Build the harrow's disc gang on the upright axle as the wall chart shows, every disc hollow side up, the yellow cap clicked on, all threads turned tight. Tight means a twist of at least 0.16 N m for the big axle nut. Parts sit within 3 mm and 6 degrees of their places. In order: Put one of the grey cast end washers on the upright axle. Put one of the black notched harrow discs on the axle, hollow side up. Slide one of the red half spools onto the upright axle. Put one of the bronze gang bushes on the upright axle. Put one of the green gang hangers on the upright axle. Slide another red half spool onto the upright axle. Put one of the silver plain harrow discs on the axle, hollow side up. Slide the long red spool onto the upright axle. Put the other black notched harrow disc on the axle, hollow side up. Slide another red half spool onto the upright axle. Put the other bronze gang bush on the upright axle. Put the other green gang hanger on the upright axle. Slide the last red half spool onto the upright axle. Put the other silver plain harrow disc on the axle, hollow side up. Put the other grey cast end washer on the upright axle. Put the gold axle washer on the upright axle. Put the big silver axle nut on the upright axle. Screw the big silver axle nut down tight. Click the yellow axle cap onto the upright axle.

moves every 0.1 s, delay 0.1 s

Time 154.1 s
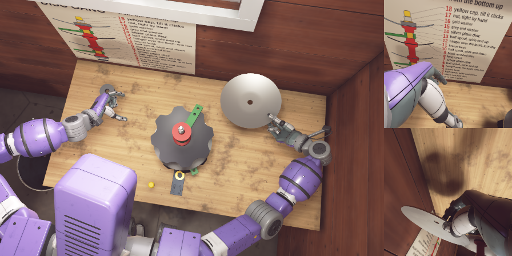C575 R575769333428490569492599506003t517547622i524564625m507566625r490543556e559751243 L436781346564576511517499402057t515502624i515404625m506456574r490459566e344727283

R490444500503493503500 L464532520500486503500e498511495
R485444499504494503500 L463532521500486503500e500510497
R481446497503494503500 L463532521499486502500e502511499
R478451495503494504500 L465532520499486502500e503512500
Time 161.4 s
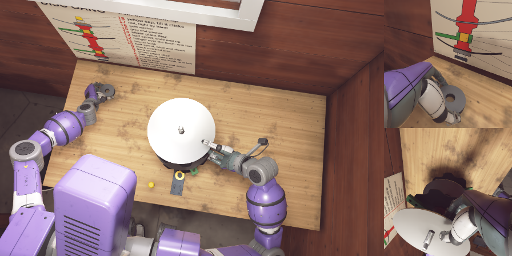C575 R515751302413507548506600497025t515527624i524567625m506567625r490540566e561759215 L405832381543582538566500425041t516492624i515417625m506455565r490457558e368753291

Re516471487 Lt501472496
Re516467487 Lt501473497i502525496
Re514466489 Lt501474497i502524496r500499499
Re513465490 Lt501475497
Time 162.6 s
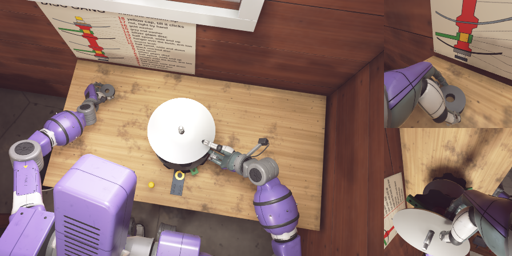C575 R516751302413507548506600497025t515527624i524567625m506567625r490540566e571736207 L405831381543582537566500425041t515492624i515417625m506455563r490457556e367752291

R529493482t500486500i500514500m500514500 L506458498e484476503
R529500478502501498500t500483500i500517500m500517500 L513452495500499500500e486474503
R527511476503501495500t500482500i500517500m500517500 L520451492500498500500e491477504
R519529477504502493500t500481500i500517500m500518500 L526452490500498500500e496481505
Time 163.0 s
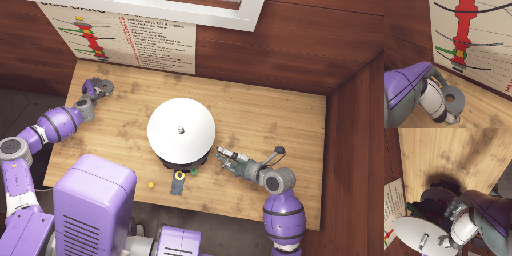C575 R528750295413508549507600498051t515515624i524580625m506580625r490540566e567744199 L408815380543582538566500425040t514492624i515417625m506455563r490457556e361743291

R511544480505502492500t500481500i500514501m500518500 L529453489500498500500e500483507
R504551481507503489500t500484499i500514499m500515500 L530454486e502483507
R499550482508503487500 L529455483499501500500e502483506
R494545485508503485500i500505499 L527456480500504500500e499482504
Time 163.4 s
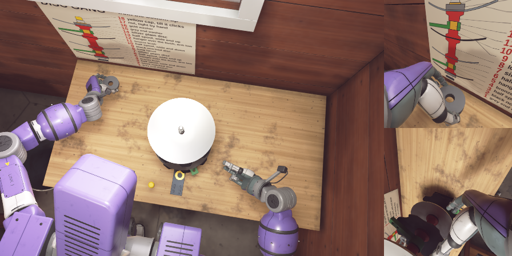C575 R534769285417515554522597507096t515490624i524603625m506604626r490540566e553760184 L421793374541582539568500427040t514492624i515417625m506455563r490457556e360734294

R490538488508503484500 L526459476500508500500e495483501
R487532490508503483500 L524460472500512500500e491483498
R485528491508503483500 L521461469500515500500e488482495
R484524493507502483500 L518462468500516499500e486482493
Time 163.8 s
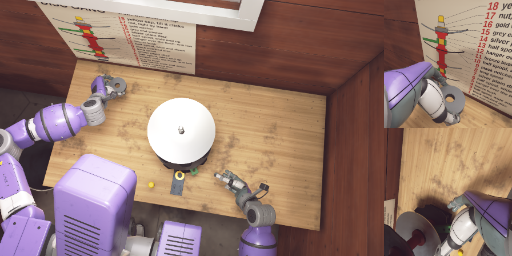C575 R531784280424526559543589516096t515488623i524605624m506606626r490540566e543766175 L431777365545582534560500420040t515492624i515417625m506455563r490457556e358728294

R482521494506501482500 L519460468500518499500t504470496e487481493
R481520495506501482500 L518459469499519500500e488481493
R481518496506500482500 L517458472499518500500e490480494
R481518497505499482500 L517456473500519500500e494478495
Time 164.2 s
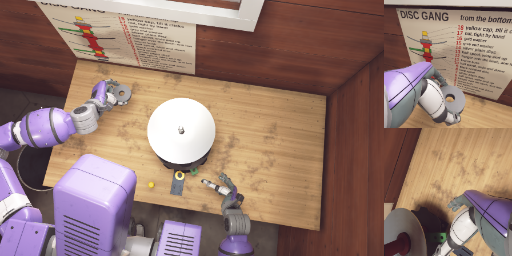C575 R522796278435540564567570525096t515488623i524606624m506606626r490540566e526770165 L441758349553582520535500406040t516492625i515417625m506455563r490457556e352718291

R481518497504499482500 L518456474500519500500
R479518497504499481500 L520459474500518499500
R479518496503498481500 L524466475500516499500
R479518496502497481500 L530474476500513500500
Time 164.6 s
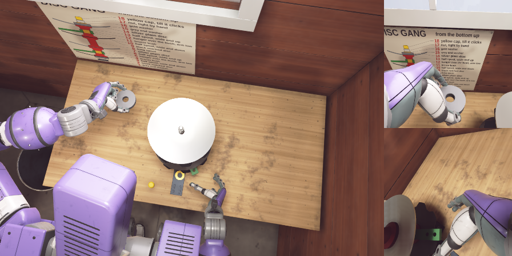C575 R515803277445551566581550530096t515488623i524606624m506606626r490540566e513773162 L448743338556582507512500401040t516492625i515417625m506455563r490457556e351712290

R479519497502497482500e473500494 L534483478500510500500e520488513
R479519497501496482500e485498495 L535493481499508500500t501471495e523491514
R479519496500495482500e487498496 L536498483500506500500e527495515
R479519497499494482500e486499498 L536501485500504499500e529497516
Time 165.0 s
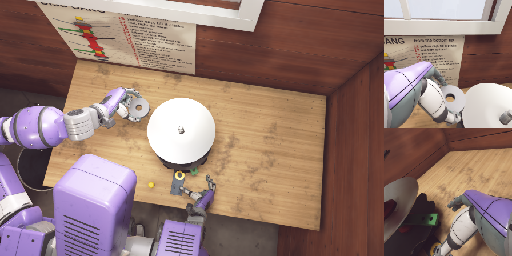C575 R506812275457563565590524535096t515488623i524606624m506606626r490540566e501774159 L462736328557582497495500400040t516492625i515417625m506455563r490457556e359708295

R480517498499494484500e487500500 L535502486500503499500e530498514
R485513498499496488500e491501501 L535503485500503500500e531498513
R490509498499497492500e496501501 L535503485500504500500e533498512
R495505499499498496500 L534502485500504500500e532500510
